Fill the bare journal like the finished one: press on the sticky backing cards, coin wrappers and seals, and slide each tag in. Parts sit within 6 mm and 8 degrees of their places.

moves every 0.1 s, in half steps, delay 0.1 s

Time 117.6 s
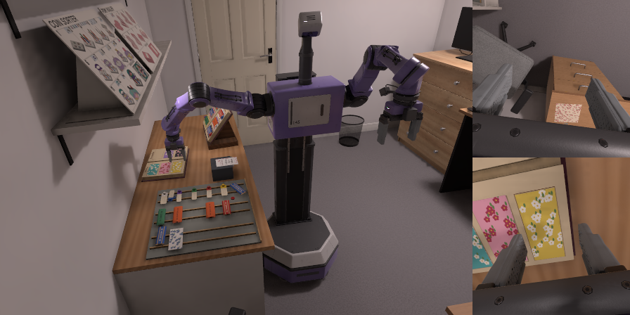C530 R401702599500600500600500507066e451595556 L618619470500600500599500510094e630571552

R517500373e548482443
R517500373e548486445
R517498373498498498500e549488449
R517498371e547494453
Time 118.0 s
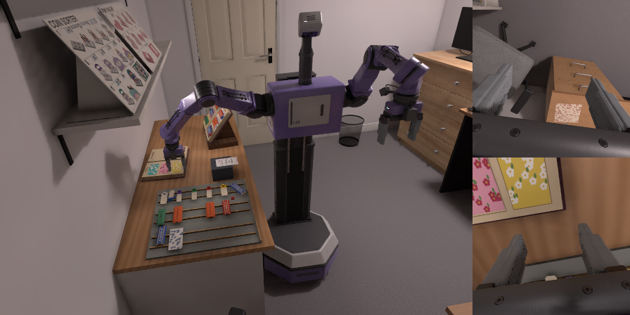C530 R404702575500600500600500508066e461592546 L618619469500600500599500510094e630571552

R517498373e547498455
R517500371e547502457
R517500373e545504459
R517500373500498500500e543510461
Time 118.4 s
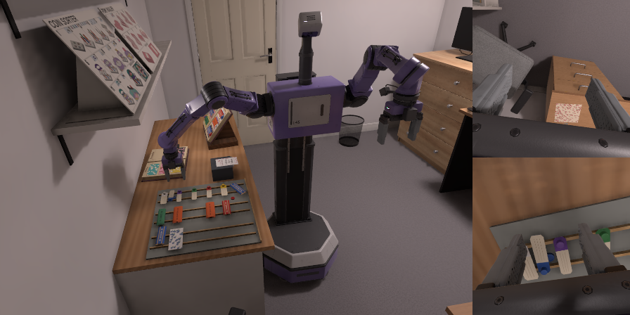C530 R407702551500600500600500508066e469593537 L618619470500600500599500510094e630571552

R517500373e542512463
R517500371e538518465
R517498371498498500500e534520470
R517498371e530524472
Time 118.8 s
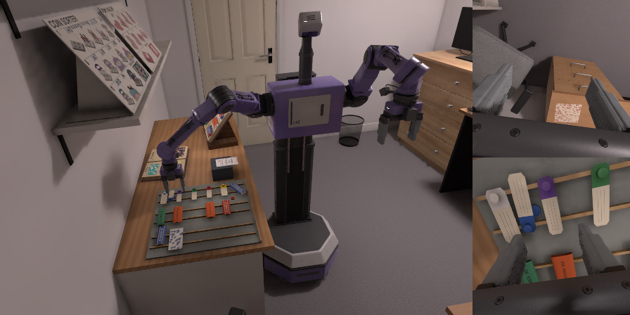C530 R410702528500600500600500509066e477596531 L618619470500600500599500510094e630571552

R517500373e526528474
R517500373e520534475
R515500373e514540477
R515500371498498500500e509544481
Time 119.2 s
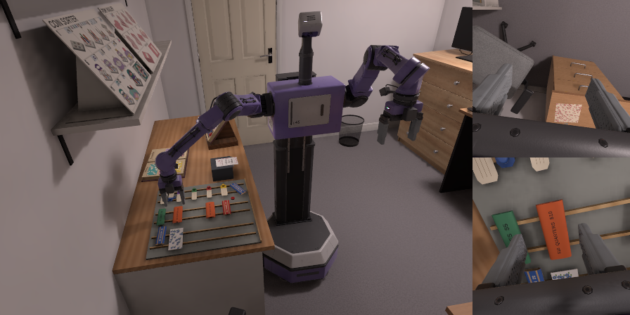C530 R414702504500600500600500510066e481602526 L618619470500600500599500510094e630571552

R515500373e501550484
R516502379
R515504391
R512506409500498500500
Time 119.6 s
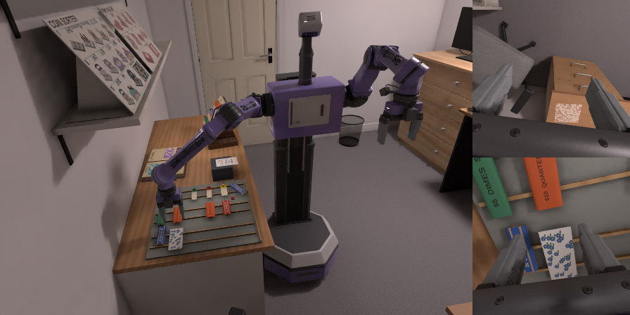C530 R417702482500600500599500511066e480612523 L618619469500600500599500510094e630571552

R509508425
R506508445
R504508464
R501506482
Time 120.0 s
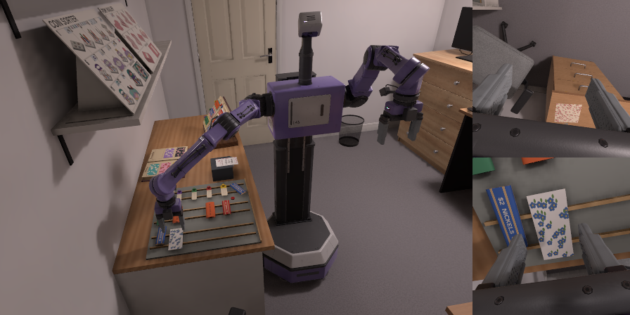C530 R418704470500600501599500511066e476621524 L618619469500600500599500510094e630571552

hold
hold
hold
R502518500498500500496
R504538502
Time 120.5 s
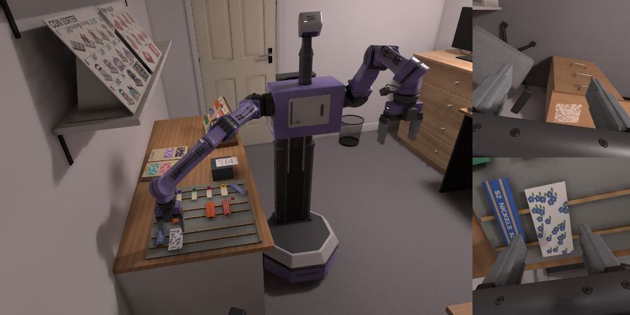C530 R418704470500600500599500511066e476622524 L618619470500600500599500510094e630571552

R504548502
R502544500
R500532500
R500522500
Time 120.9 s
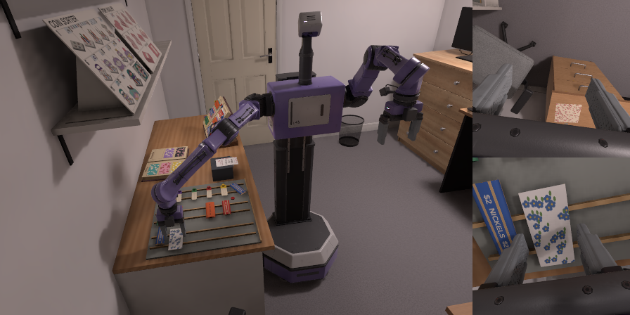C530 R419713470500600500599500511062e475628525 L618619469500600500599500510094e630571552

R500512500
R500506500500498500500
R500502500
hold
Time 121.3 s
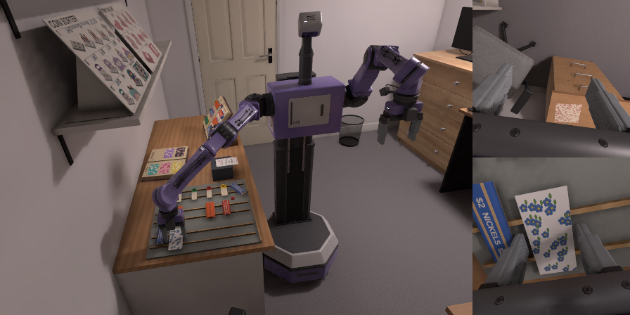C530 R419715470500600500599500512062e474630525 L618619470500600500599500510094e630571552

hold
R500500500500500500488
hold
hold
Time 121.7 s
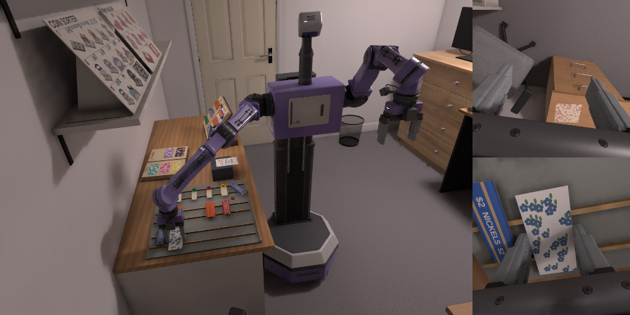C530 R418715470500600500599500512053e474630525 L618619470500600500599500510094e630571552

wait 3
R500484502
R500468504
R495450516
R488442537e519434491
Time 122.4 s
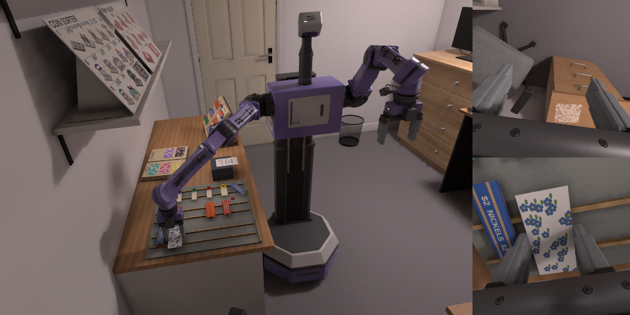C530 R418710470500600499599500512054e475625524 L618619469500600500599500510094e630571552

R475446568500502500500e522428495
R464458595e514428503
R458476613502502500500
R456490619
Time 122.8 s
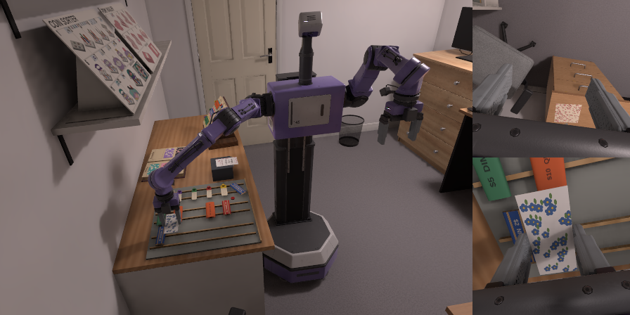C530 R412702485500600499599500511053e478611525 L618619470500600500599500510094e630571552

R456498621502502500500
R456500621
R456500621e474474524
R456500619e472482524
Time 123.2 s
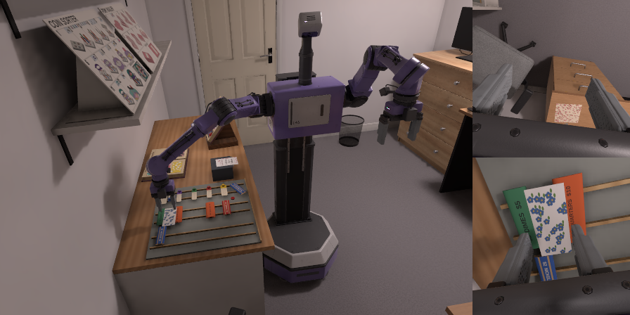C530 R404702508500600499599500511050e473604529 L618619470500600500599500510094e630571552

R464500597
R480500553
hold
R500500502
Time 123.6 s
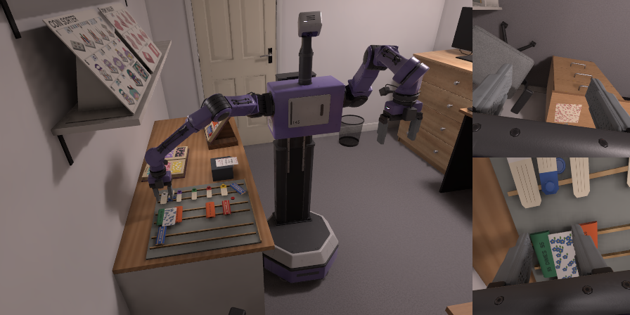C530 R399702520500600499599500511050e470603532 L618619470500600500599500510094e630571552

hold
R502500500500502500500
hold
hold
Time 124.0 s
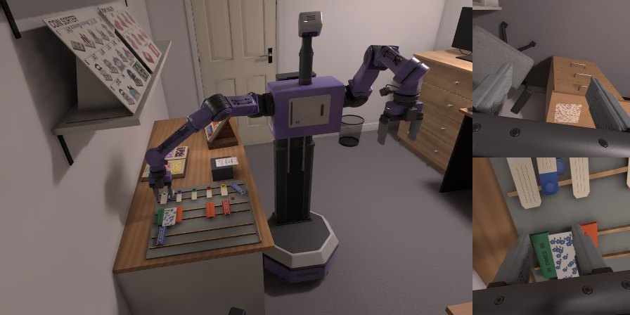C530 R400702520500600500600500510050e470603532 L618619470500600500599500510094e630571552

R503500486504500500518
R508502469508500501500
R514502447512500501500
R519504431516500503500
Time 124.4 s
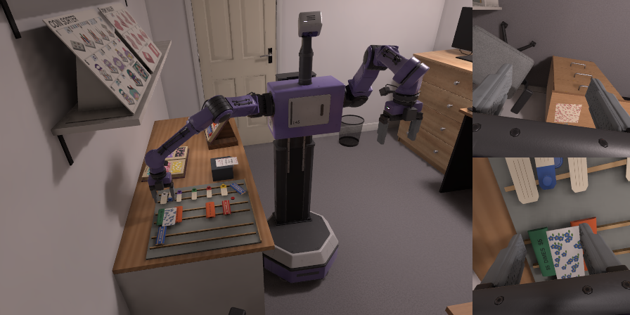C530 R401702515500600504600500510068e471605530 L618619470500600500599500510094e630571552

R522504414518498503500
R524506410520500503500
R522504414518500503500
R519504429516500501500
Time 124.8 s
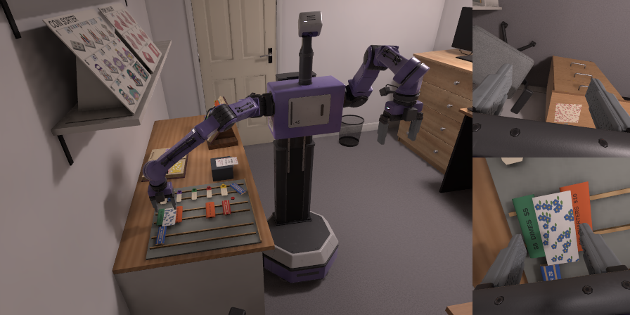C530 R405703499498599516600500510068e474614526 L618619469500600500599500510094e630571552

R515502449512500501500
R510502465508500501500
R505500482
hold
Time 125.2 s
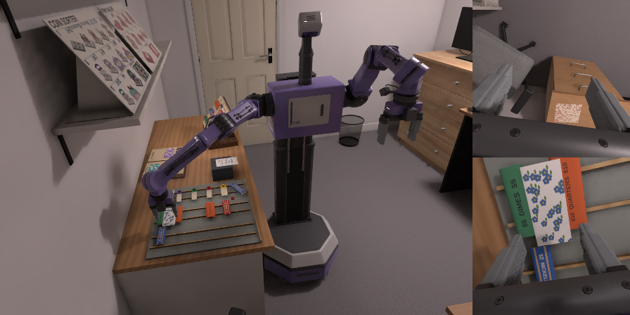C530 R407704492497597522600500510068e472621526 L618619469500600500599500510094e630571552

hold
hold
R500516500502500500495
R502530500506498500500
R500540500
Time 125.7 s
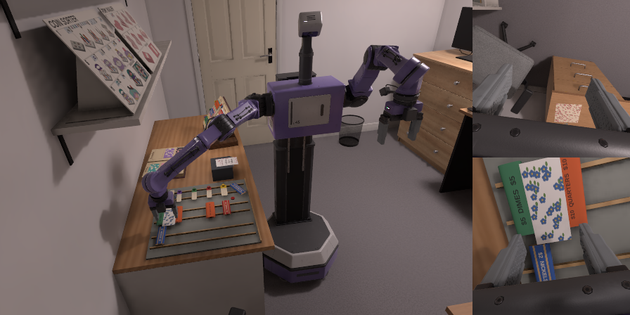C530 R407706492497597524599500510063e471624527 L618619470500600500599500510094e630571552

R500536500
R500528500
R500520500
R500512502
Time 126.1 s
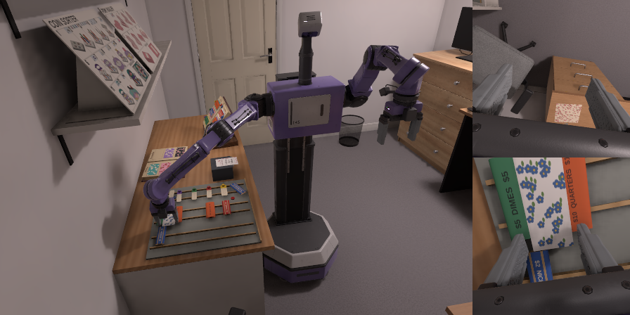C530 R407712492497597525599500511063e470629528 L618619470500600500599500510094e630571552

hold
R500502500
hold
R500500500500500500487
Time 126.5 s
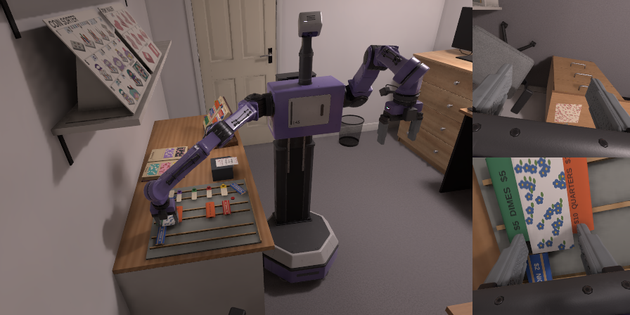C530 R407713492497597525599500511063e470630528 L618619470500600500599500510094e630571552

hold
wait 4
R500498500
R500494500
R500490500
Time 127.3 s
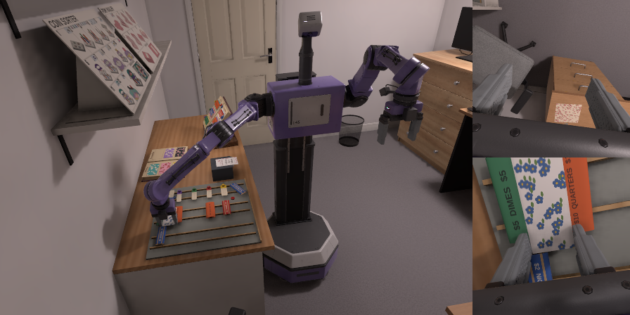C530 R407712492497597525599500511053e469630528 L618619470500600500599500510094e630571552

R502486500
R502480500e510488493
R502476500
R500474500
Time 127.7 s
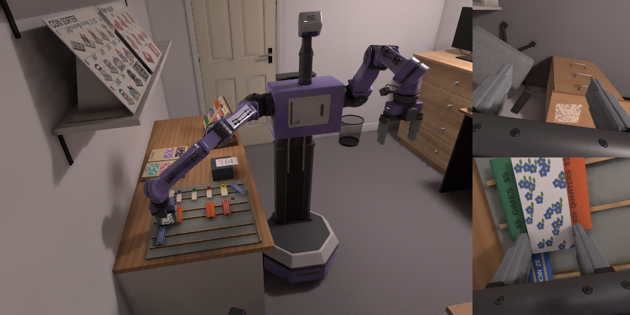C530 R407709492497597525599500511053e471627527 L618619470500600500599500510094e630571552

R500476500
hold
hold
R500498500
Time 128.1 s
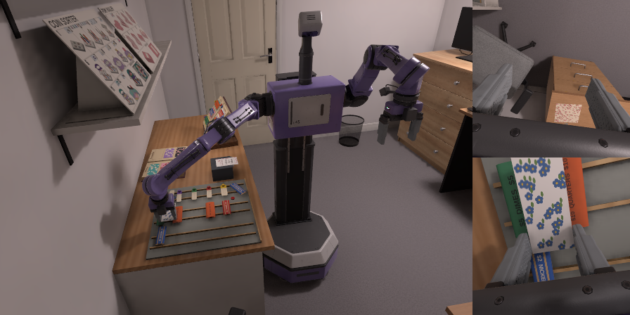C530 R407706492497597525599500511053e471625526 L618619470500600500599500510094e630571552

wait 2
R497490510
R493482522
R485478543
R478480562500502500500
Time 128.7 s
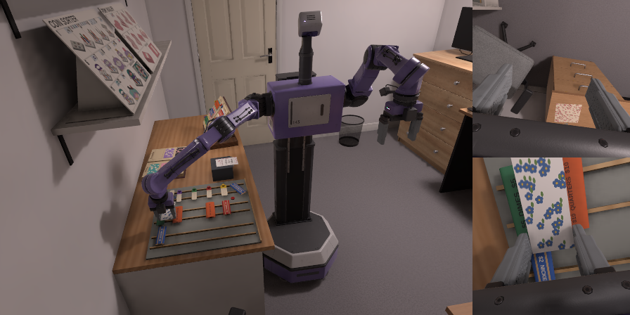C530 R406704494497597525599500511053e472621526 L618619469500600500599500510094e630571552

R468486586
R461492603e497464508
R458496613e489472511
R458498615500502500500e485480513
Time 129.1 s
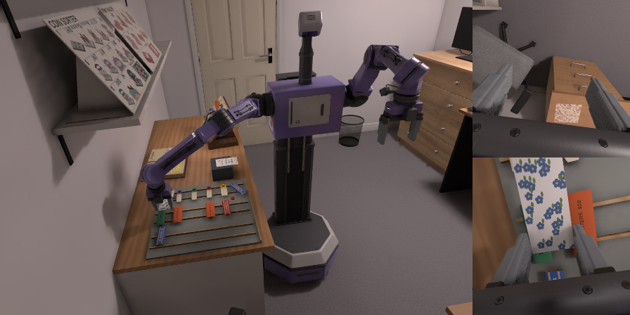C530 R400702510498597524600500510053e472614527 L618619470500600500599500510094e630571552

R458498613
R458500613
R458500615502502500500
R458500615
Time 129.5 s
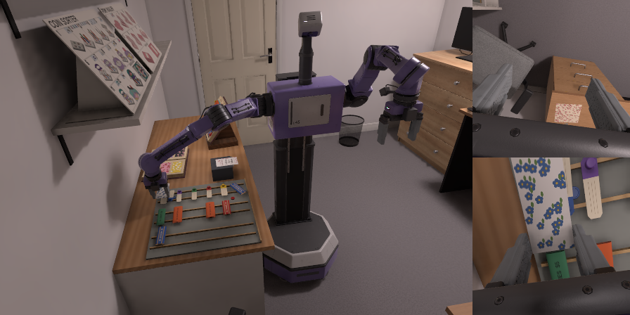C530 R392702531498597524600500509053e467611531 L618619470500600500599500510094e630571552

R458500613e464498530
R458498613e462502533
R458498613500502502500e458504537
R458500613e455506543
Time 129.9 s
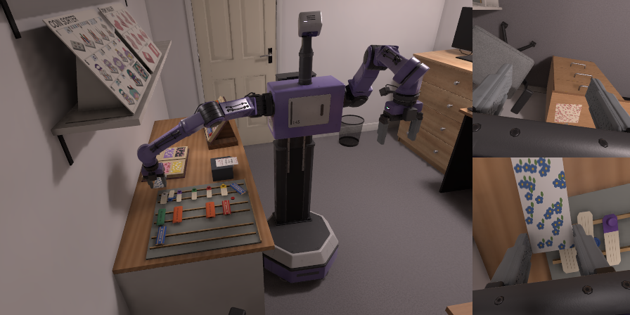C530 R384702552498597525600499508053e459611538 L618619470500600500599500510094e630571552

R458500613e455508547
R458500613500502500500e455512551
R458500613
R457502611
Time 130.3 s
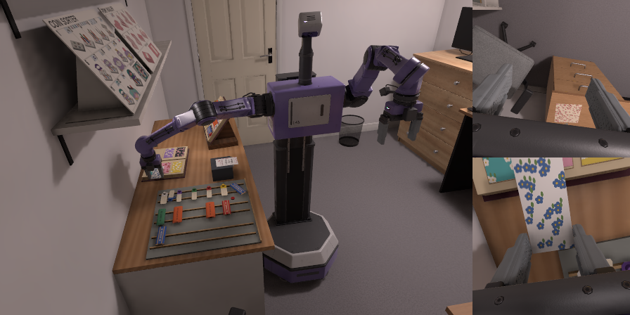C530 R377702572499597524600500507053e451613547 L618619470500600500599500510094e630571552

R459504607
R465506599
R469508582500502502500
R476508566
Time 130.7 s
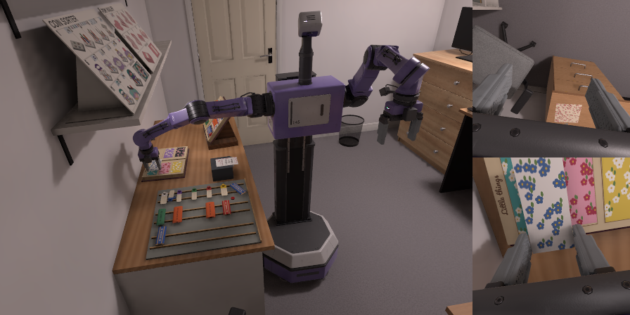C530 R369703592499597524600499507053e443616559 L618619470500600500599500510094e630571552

R483510545
R488510531
hold
hold
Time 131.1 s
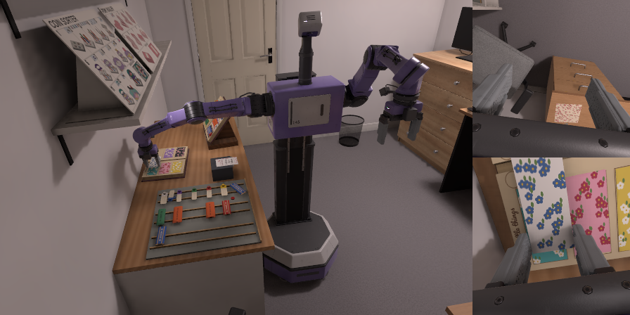C530 R366705600499597524600500506053e441619565 L618619470500600500599500510094e630571552

R500500500
hold
hold
B496500500
B484500500
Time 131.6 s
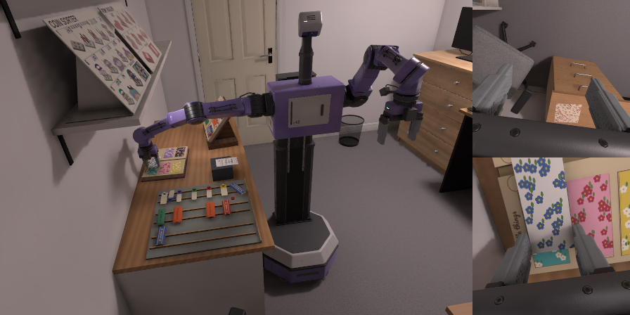C530 R366705600498597525600500506053e441619565 L618619470500600500599500510094e630571553

B469500500
B455500500
B447500499
B445500499
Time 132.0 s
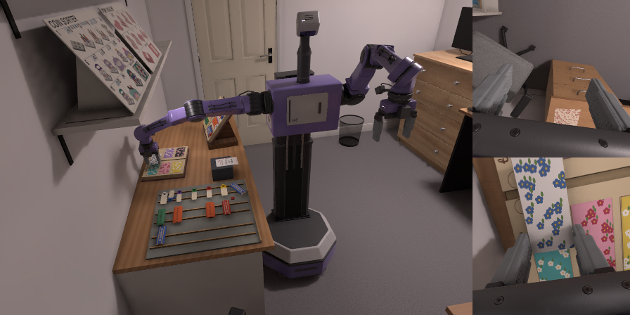C530 R364705614498597525600500506053e439619582 L617620483500600501599500510094e628571570

B450500500
B461500500
B477500500
R502498494502500500500
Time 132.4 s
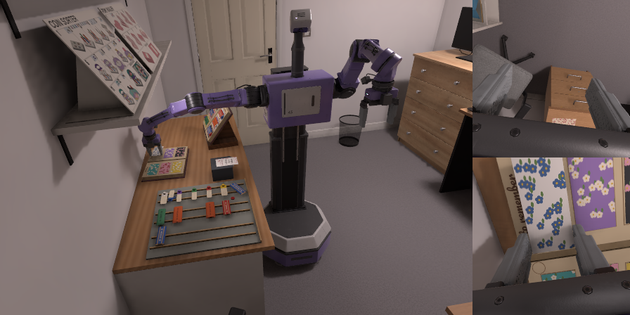C530 R362705635499597524600500505053e437619599 L614619504500600500599500510094e626571587

hold
hold
hold
hold
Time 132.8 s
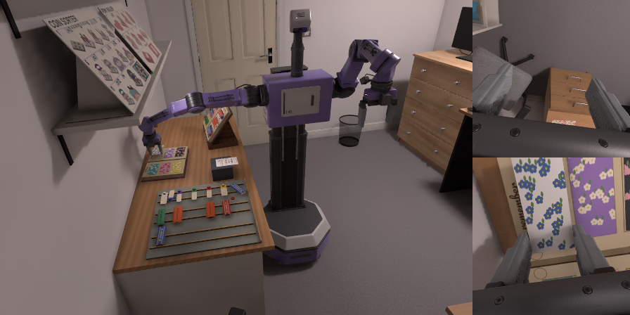C530 R362705634499597525600500506053e437619599 L614620503500600500599500510094e626571586

R498512504
R496522500
R496528498
R498526498
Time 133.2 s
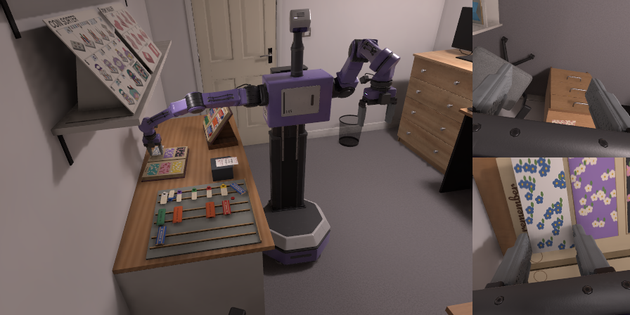C530 R362707635499597525600500506053e437621601 L614619504500600500599500510094e626571587

R500518500
R500512502
hold
R500504500500500500504
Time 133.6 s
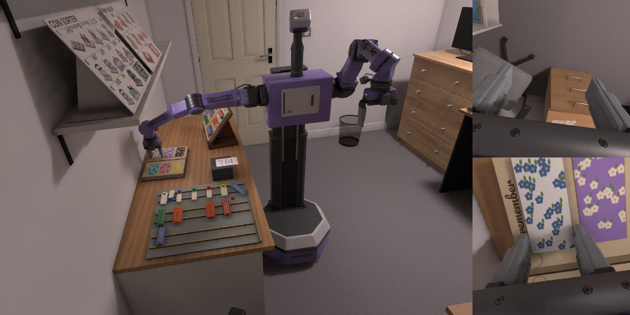C530 R362711635499597525600500505053e436622602 L614619504500600500599500510094e626571587

hold
hold
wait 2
R500496500
R500490502498500500500
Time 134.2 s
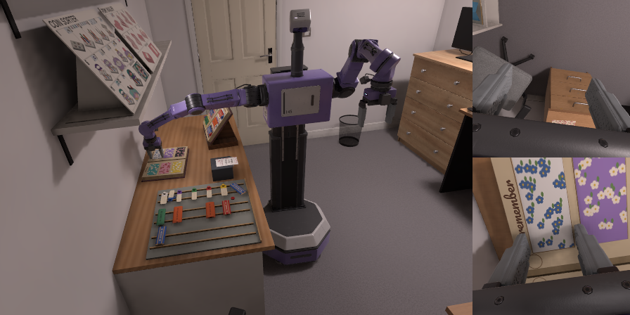C530 R362711635499597525600500505057e436622602 L614619504500600500599500510094e626571587

R499488516488500501500
R500490532478500500500
R499498546470500498500
R497502548468500498500
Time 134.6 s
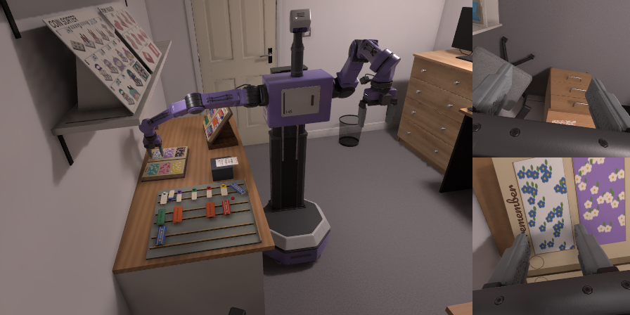C530 R362709638499599517600500505057e435622607 L614619504500600500599500510094e626571587

R497506538472498498500
R500506524480498499500
R501504512
hold
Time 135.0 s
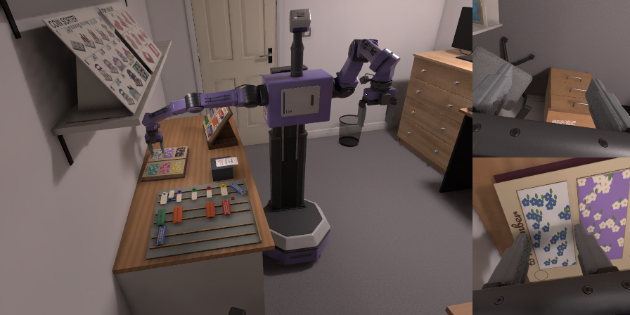C530 R361710645500600500600500506057e434625614 L614619504500600500599500510094e626571587

hold
R500500500500500500479
hold
hold
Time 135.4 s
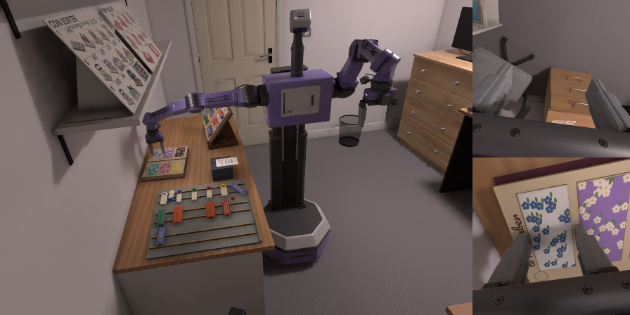C530 R361710645500600500600500506038e434625615 L614619504500600500599500510094e626571587

hold
R500500500
R500506500
R500514500
R500514500
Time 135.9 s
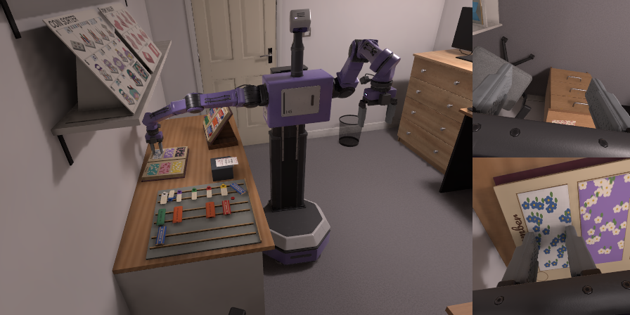C530 R361711645500600500600500506036e433626615 L614619504500600500599500510094e626571587

R500510500
hold
hold
hold
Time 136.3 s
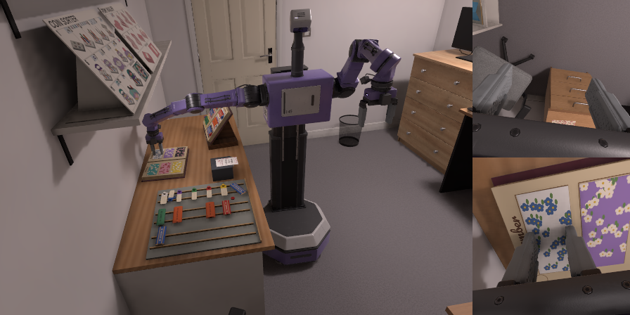C530 R361712645500600500600500506036e433626616 L615619504500600500599500510094e626571587

R500492500
R502476498500502500519
R511458481
R525450462500500500500
R545456433
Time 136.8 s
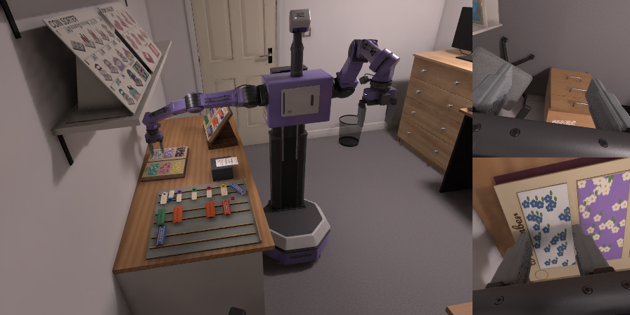C530 R362708643500600500600500506055e434621609 L614619504500600500599500510094e626571587

R560468412
R567484397
R571494395500498498500
R571498395
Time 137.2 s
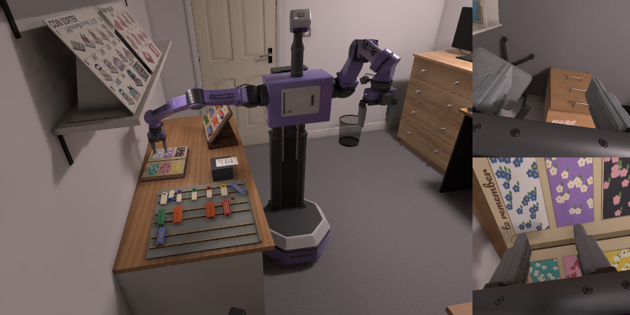C530 R373702627499600500600501506055e442610591 L614619504500600500599500510094e626571587

R571500395e561464420
R571500393
R571500393500498498500
R571500393
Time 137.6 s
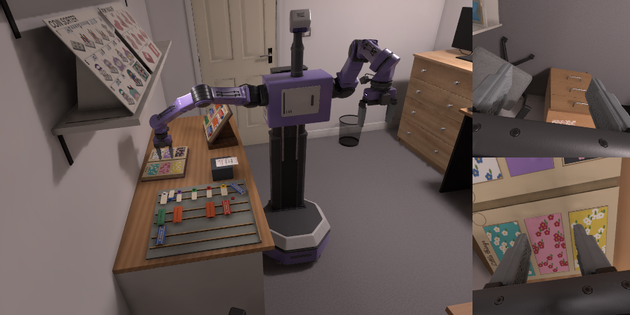C530 R385702608500600500600500507055e453604578 L614619504500600500599500510094e626571587

R571500395e570478441
R571500395500498500500
R571500395
R569500395
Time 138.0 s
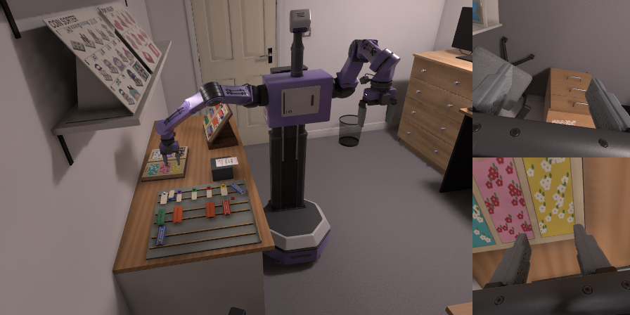C530 R398702589499600500600501508055e467599567 L614619504500600500599500510094e626571587

R569500395e572488463
R569500397500498498500e574494465
R569500395e572496469
R569500395e570494475
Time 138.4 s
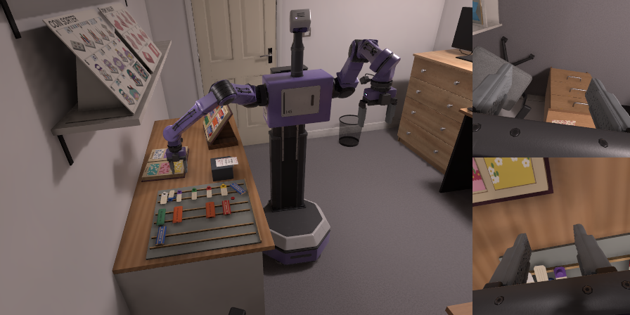C530 R411702569500600500600500509055e480598561 L614619504500600500599500510094e626571587

R569498395e569498477
R569498397e567500481
R569500395500498500500e563504484
R569500395e559508486
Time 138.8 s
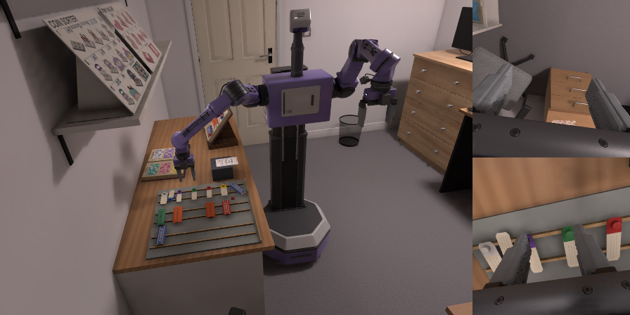C530 R424702550500600500600500509055e493598557 L614619504500600500599500510094e626571587

R569500393e555510488
R569500395e549512491
R569500397498498498500e543516491
R565500401
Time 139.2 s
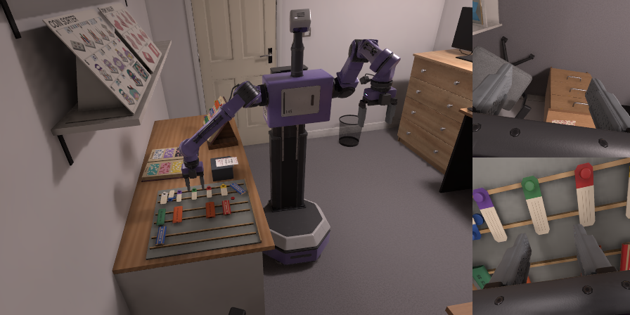C530 R436702531500600501600500510055e503600555 L614619504500600500599500510094e626571587

R560502412
R551504424500498500500
R540504439
R529506456
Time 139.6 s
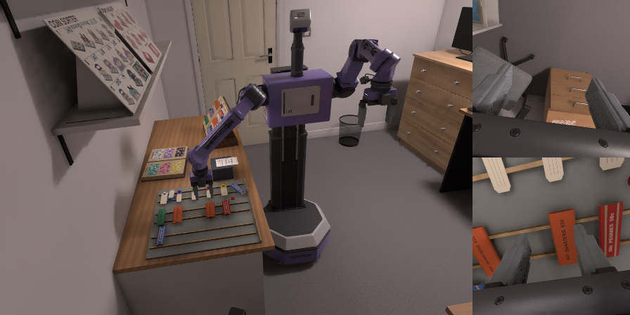C530 R447703515500600500599500511055e507603554 L614619504500600500599500510094e626571587

R520506469
hold
R504500494
hold
